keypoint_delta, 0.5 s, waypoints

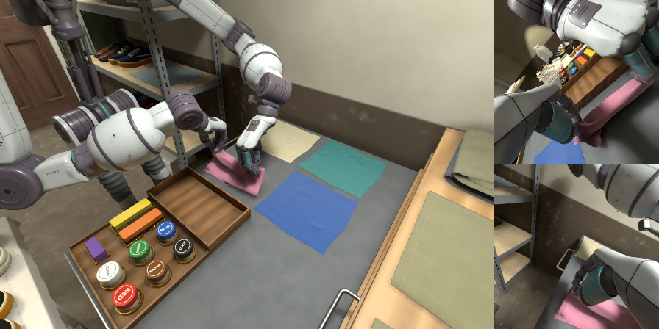R -138 513 708, -12 99 9, 66 1 75, 0, tips 23 66 148, 30 81 153, 6 65 152. L 16 512 599, 15 98 -14, 67 0 75, 0, tips 24 -56 152, 30 -76 153, 6 -61 155. Base. Camera 606, -1 64 77, 100 2 0

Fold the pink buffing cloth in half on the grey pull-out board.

R510514516505501496505501496t500505497i500494498m500499499 L515514512498501507492501500t500481492i499510497m500509495 B500500500
